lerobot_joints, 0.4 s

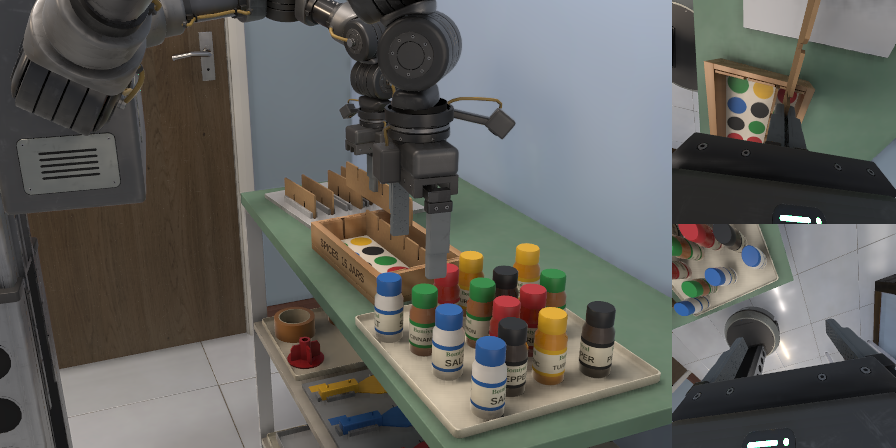R joints -30 132 21 122 -57 22 147, 419 -427 1052, 0 0 -100, 0 -100 0, 110. L joints 98 25 -112 91 -71 6 78, 558 213 902, 1 0 -100, 98 21 1, 2. Torso joints 739. Base. Camera 167 -1150 1375, 21 91 -36, 97 -23 -2
{"right_j1.pos": -29.8, "right_j2.pos": 132.1, "right_j3.pos": 21.1, "right_j4.pos": 121.7, "right_j5.pos": -57.2, "right_j6.pos": 21.9, "right_j7.pos": 147.0, "right_grip.pos": 100, "left_j1.pos": 97.6, "left_j2.pos": 24.8, "left_j3.pos": -112.3, "left_j4.pos": 91.2, "left_j5.pos": -70.8, "left_j6.pos": 6.1, "left_j7.pos": 78.2, "left_grip.pos": 2, "t1.pos": 739.2, "forward.pos": 0.0, "left.pos": 0.0, "turn_left.pos": 0.0}

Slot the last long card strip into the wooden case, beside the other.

{"right_j1.pos": -30.0, "right_j2.pos": 132.1, "right_j3.pos": 21.2, "right_j4.pos": 121.7, "right_j5.pos": -57.1, "right_j6.pos": 21.8, "right_j7.pos": 147.2, "right_grip.pos": 100, "left_j1.pos": 98.3, "left_j2.pos": 14.2, "left_j3.pos": -112.0, "left_j4.pos": 95.1, "left_j5.pos": -69.6, "left_j6.pos": 6.1, "left_j7.pos": 91.7, "left_grip.pos": 0, "t1.pos": 739.9, "forward.pos": 0.0, "left.pos": 0.0, "turn_left.pos": 0.0}
